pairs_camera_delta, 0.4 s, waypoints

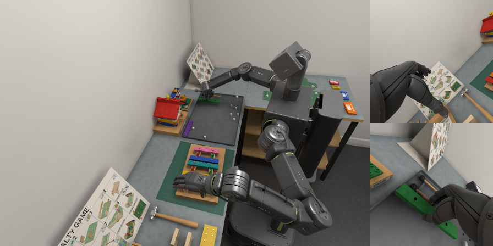R 180 -187 1741, 6 75 66, 29 -64 71, 23, tips 14 22 106, 18 57 107, 2 58 107, -8 34 56, -18 33 50. L 19 222 758, -24 62 75, 86 50 -13, 81, tips 13 10 103, 18 -89 104, 3 -90 105, -11 -90 102, -24 -88 86. Base. Camera 1845, -7 -75 -66

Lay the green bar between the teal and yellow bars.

R: position x=-12 y=-2 z=-92 rotation rx=-1.4 ry=-14.0 rz=-11.9 grip=-15 thumb thumb_x=+3 thumb_y=+26 thumb_z=-9 index index_x=-1 index_y=-17 index_z=-5 middle middle_x=+0 middle_y=-6 middle_z=-2 ring ring_x=+0 ring_y=+0 ring_z=-1 little little_x=+0 little_y=+0 little_z=+0 | L: position x=+0 y=+0 z=+0 | base forward=+0 left=+0 turn_left=+0.0
